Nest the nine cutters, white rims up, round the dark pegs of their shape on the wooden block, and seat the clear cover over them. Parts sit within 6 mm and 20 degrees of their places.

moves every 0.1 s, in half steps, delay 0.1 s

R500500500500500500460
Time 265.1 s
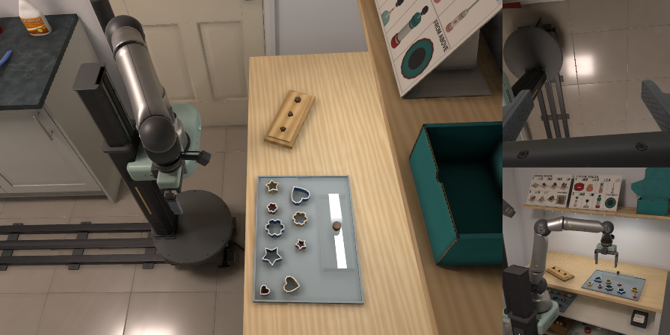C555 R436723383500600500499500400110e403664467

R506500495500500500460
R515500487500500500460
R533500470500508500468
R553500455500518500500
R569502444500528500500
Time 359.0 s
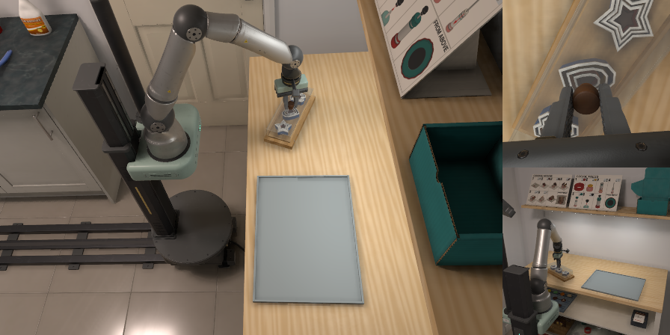C555 R514785510500600500402500480025e443675490

R500508500
R500506500
R500504500
hold
hold
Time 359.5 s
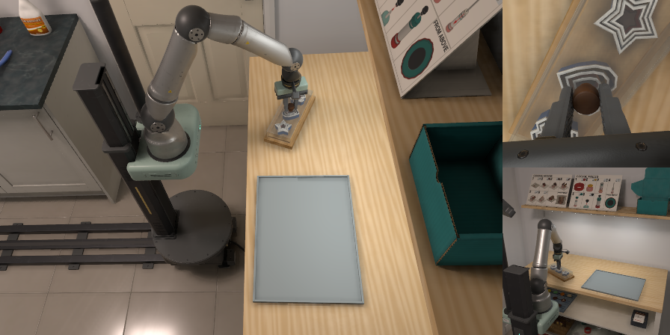C555 R514788510500600500402500480025e444675490

hold
R500500500500500500540
R500500500500500500540
R500500500500500500540
R500500500500500500510
hold
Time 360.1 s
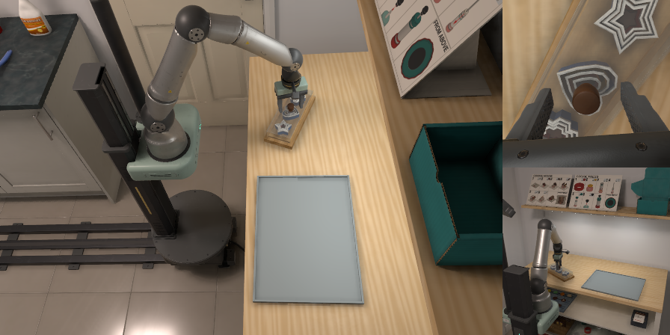C555 R514788510500600500402500480070e444675490

hold
R500494500
R500480500
R498456499
R494430498
R481420495
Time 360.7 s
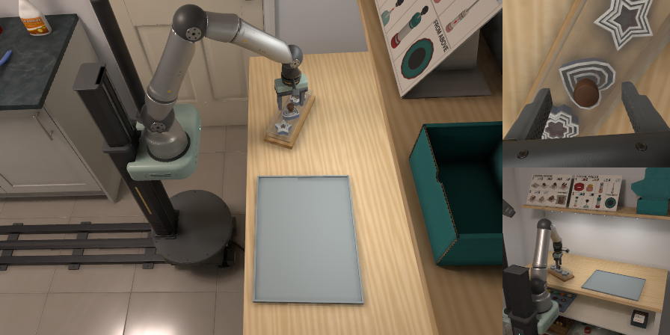C555 R514783510500600500402500480070e441674489

R465426493
R457446490
R457470490
R466488491
R478496496
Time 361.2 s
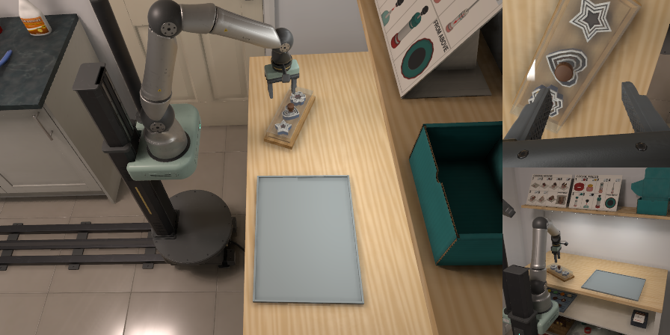C555 R505766508501600500402501480070e426667487

R490500497
hold
hold
hold
hold
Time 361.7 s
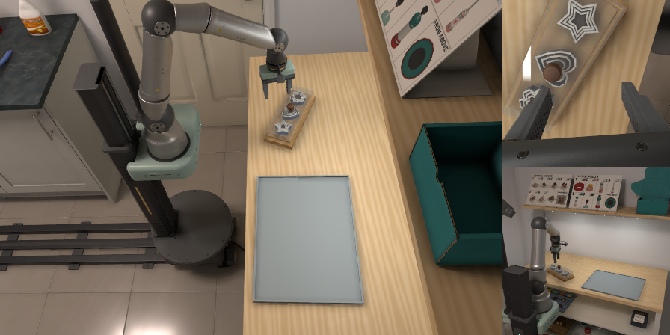C555 R502765507500600500402500480070e423667487

hold
hold
hold
hold
hold
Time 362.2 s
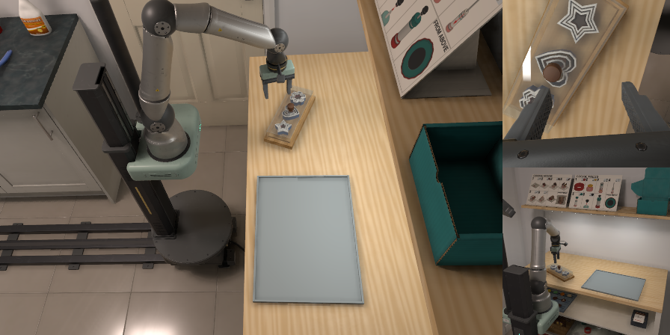C555 R502765507500600500402500480070e423667487

done
